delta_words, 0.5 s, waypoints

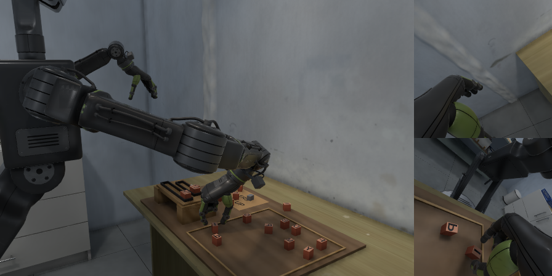R 15 418 853, -6 98 17, -99 -4 -15, 21, tips 15 22 124, 14 71 125, 6 44 66, -10 41 59, -22 41 54. L -282 108 1430, -1 100 0, -81 -1 -59, 96, tips 15 12 123, 21 -106 124, 4 -106 125, -13 -107 122, -28 -104 102. Base. Camera 462, 0 20 98, 100 1 0

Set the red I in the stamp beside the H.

R up 14 cw 17 close 1t500500500i500500500m500500508r500499505l501498505 L right 0 tipaway 0 B500500500
